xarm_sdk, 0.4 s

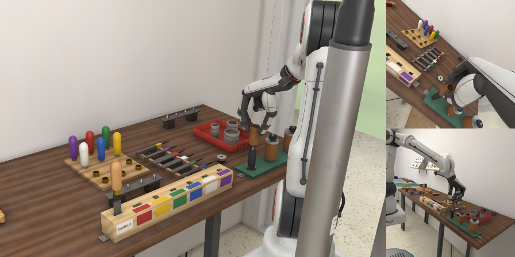R 466 -318 958, 3 1 -100, 99 15 3, 22, tips 22 44 176, 34 88 178, 8 87 177, -15 61 79, -31 59 72. Base. Camera -352 689 1512, 68 -62 -40, -66 -75 4
arm.set_servo_cartesian([465.9, -318.2, 957.6, 178.5, -0.2, 98.8])
arm.set_gripper_position(140)
arm.move_thumb(21.6, 43.9, 176.4)
arm.move_index(33.8, 87.7, 178.0)
arm.move_middle(8.4, 87.3, 177.1)
arm.move_ring(-14.7, 60.9, 79.4)
arm.move_little(-31.3, 59.2, 72.4)
base.move(0.0, 0.0, 0.0)

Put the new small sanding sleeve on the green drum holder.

arm.set_servo_cartesian([465.2, -318.8, 925.4, 178.5, -0.1, 98.8])
arm.set_gripper_position(46)
arm.move_thumb(22.4, 52.5, 174.5)
arm.move_index(33.0, 83.0, 176.7)
arm.move_middle(9.1, 84.0, 176.4)
arm.move_ring(-15.0, 61.4, 78.7)
arm.move_little(-30.4, 58.6, 72.6)
base.move(-0.1, 0.0, 0.0)
